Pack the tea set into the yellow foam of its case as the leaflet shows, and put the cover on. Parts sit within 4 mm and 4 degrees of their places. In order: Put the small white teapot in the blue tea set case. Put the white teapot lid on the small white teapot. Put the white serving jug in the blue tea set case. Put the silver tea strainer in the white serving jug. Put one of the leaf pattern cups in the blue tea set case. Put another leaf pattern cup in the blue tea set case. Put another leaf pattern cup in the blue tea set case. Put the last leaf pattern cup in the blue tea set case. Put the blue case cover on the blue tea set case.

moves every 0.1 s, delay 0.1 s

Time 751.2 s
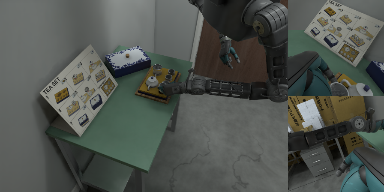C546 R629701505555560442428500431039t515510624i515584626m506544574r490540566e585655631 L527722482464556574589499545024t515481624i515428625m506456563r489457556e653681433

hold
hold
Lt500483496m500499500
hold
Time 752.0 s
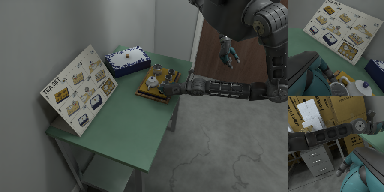C546 R630701505555560442428500431039t515510624i515584626m506544574r490540566e585655631 L527724482464555575590499544024t514480624i515428625m506455563r489457556e652681432

L501514500
L500514500
L500511500
L500508500
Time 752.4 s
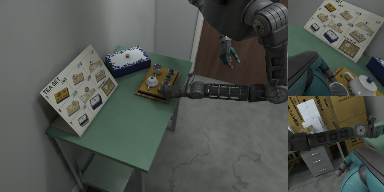C546 R630701505555560442428500431039t515510624i515584626m506544574r490540566e585655631 L527730482463555575590500544024t514480624i515428625m506455563r489457556e650682431

hold
hold
hold
Lt500491499i501509499
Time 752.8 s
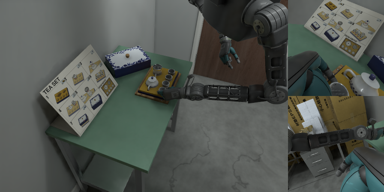C546 R629701505555560442428500431039t515510624i515584626m506544574r490540566e585655631 L527732482463555575590500544024t514480624i515428625m506455563r489457556e650682431

Lt500499500i500501500
Lt500502500i500498500
Lt500504500i500496500
Lt500507500i500493500m500501503r500501502
Li500493500m500501506r500501505
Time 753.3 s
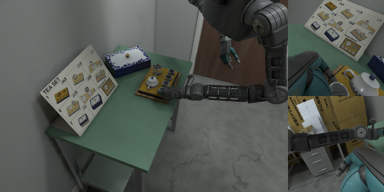C546 R629701505555560442428500431039t515510624i515584626m506544574r490540566e585655631 L527732482463555575590499544028t514483624i514425625m506455563r489457556e650682431

Lt501503500i501496500r501501505
Lm500500506r501501506
Lm500500505r500501505
Lm500501505r500501504
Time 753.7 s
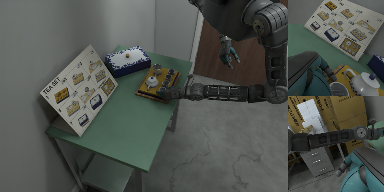C546 R629701505555560442428500431039t515510624i515584626m506544574r490540566e585655631 L527732482463555575590499544035t515488624i515419625m506456569r490459561e650682431

hold
Lr500500501
Lr500500501
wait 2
L501492493
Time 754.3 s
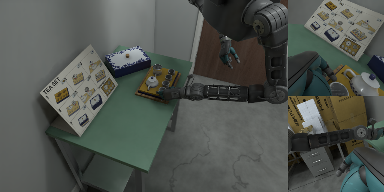C546 R629701505555560442428500431039t515510624i515584626m506544574r490540566e585655631 L527732482463555575590499544035t515488624i515419625m506457574r490460566e650682431

L502485484500499500500
L502479470500497500500
L500477461500495500500
L497475455500493500500
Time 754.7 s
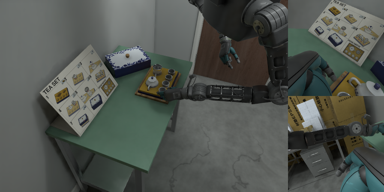C546 R630701505555560442428501431039t515510624i515584626m506544574r490540566e585655631 L528725474461555574589499547035t515488624i515419625m506457574r490460566e652680427

L496476454500491500500
L495478453500491500500e509491489
L495479453500491500500e506491488
L493479451499491500500e504492488
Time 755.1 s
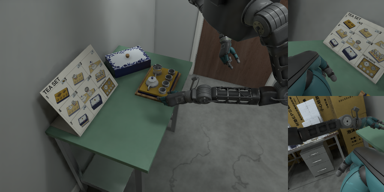C546 R630701505556560442428501431039t515510624i515584626m506544574r490540566e585655631 L526716455453555569582499557035t515488624i515419625m506457574r490460566e657676422

L493481452500491500500
L492481453500491500500
L492482452500491500500
L492483454500491500500
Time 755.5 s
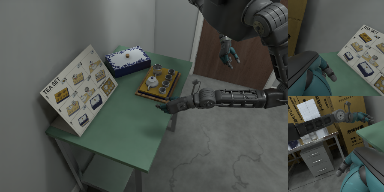C546 R629701505555560442428500431039t515510624i515584626m506544574r490540566e585655631 L523708434445555563575499567035t515488624i515419625m506457574r490460566e658672417

L492485458500492501500
L494488467500494500500
L496492477499496500500
L498496488
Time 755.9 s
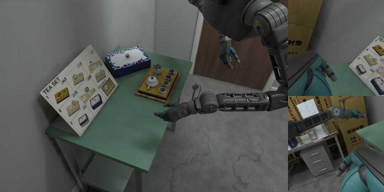C546 R629701505555560442428500431039t515510624i515584626m506544574r490540566e585655631 L520702418439555557568499573035t515488624i515419625m506457574r490460566e656671413

L499499497500499500500
hold
hold
hold
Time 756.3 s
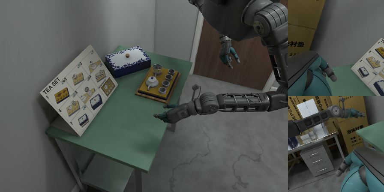C546 R629701505555560442428500431039t515510624i515584626m506544574r490540566e585655631 L519702417438555556567499574035t515488624i515419625m506457574r490460566e656671413

R495502498500501501500
R484506495501503503500
R468511489502507506500
R450514484503512509500
R433516481504516511500
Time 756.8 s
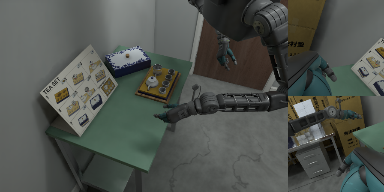C546 R623703503550563441425498434039t515510624i515584626m506544574r490540566e585656630 L519702417438555556567499574035t515488624i515419625m506457574r490460566e656671413

R416517481506520513500
R399514484507524515500
R387509490508527515500e499522479
R378501498508531515500e497523476
